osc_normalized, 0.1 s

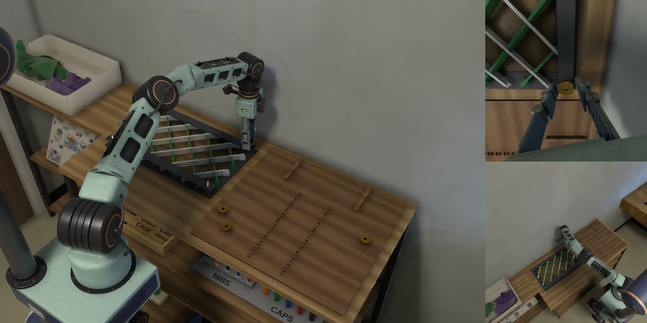R 705 37 60, 0 0 -100, 97 26 0, 38. Base. Camera -387 -668 1147, 61 41 -67, 55 -83 0

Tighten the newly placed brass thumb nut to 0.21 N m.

[0.003, -0.003, 0.000, -0.001, 0.000, 0.327, 0.45, 0.000, 0.000, 0.000]
